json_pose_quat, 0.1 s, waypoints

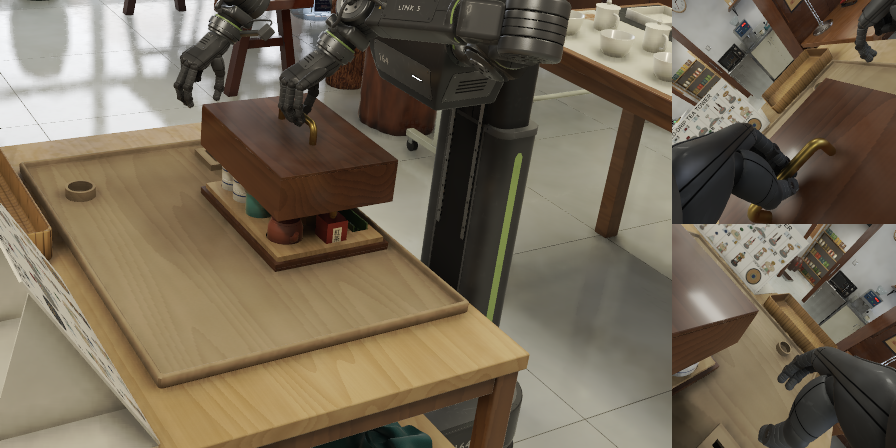R 504 -80 950, 0 0 -100, 99 17 0, 48, tips 12 9 104, 20 69 105, 6 69 105, -8 33 55, -18 32 50. L 445 167 1001, 0 0 -100, -99 11 0, 0, tips 13 -32 103, 18 -44 105, 4 -43 104, -11 -44 101, -24 -45 91. Base. Camera 1219 1521 1614, -48 -75 -46, -86 50 9
{"right": {"position": [0.504, -0.080, 0.950], "rotation": [0.001, -0.644, -0.765, 0.000], "gripper": 0.048, "thumb": [0.012, 0.009, 0.104], "index": [0.020, 0.069, 0.105], "middle": [0.006, 0.069, 0.105], "ring": [-0.008, 0.033, 0.055], "little": [-0.018, 0.032, 0.050]}, "left": {"position": [0.445, 0.167, 1.001], "rotation": [0.000, -0.668, 0.744, 0.002], "gripper": 0.000, "thumb": [0.013, -0.032, 0.103], "index": [0.018, -0.044, 0.105], "middle": [0.004, -0.043, 0.104], "ring": [-0.011, -0.044, 0.101], "little": [-0.024, -0.045, 0.091]}, "base": [0.000, 0.000, 0.000]}

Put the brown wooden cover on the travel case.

{"right": {"position": [0.504, -0.079, 0.950], "rotation": [0.000, -0.650, -0.760, -0.002], "gripper": 0.047, "thumb": [0.012, 0.008, 0.104], "middle": [0.006, 0.068, 0.105], "ring": [-0.008, 0.033, 0.056], "little": [-0.017, 0.032, 0.050]}, "left": {"position": [0.445, 0.167, 0.965], "rotation": [0.001, -0.667, 0.745, 0.001], "thumb": [0.012, -0.042, 0.099], "index": [0.017, -0.037, 0.102], "middle": [0.003, -0.042, 0.104], "ring": [-0.010, -0.044, 0.102], "little": [-0.023, -0.044, 0.091]}, "base": [0.000, 0.000, -0.001]}
